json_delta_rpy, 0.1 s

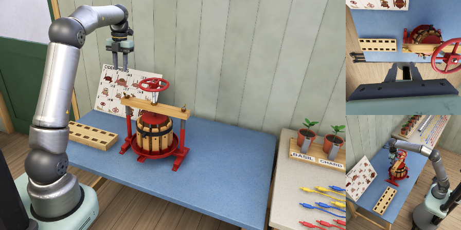R 567 82 425, -11 -1 -99, 11 -99 0, 34. Base. Camera -346 -564 832, 79 34 -51, 40 -92 2

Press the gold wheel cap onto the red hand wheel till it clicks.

{"base": {"forward": 0.1, "left": 26.8, "turn_left": 0.0}}
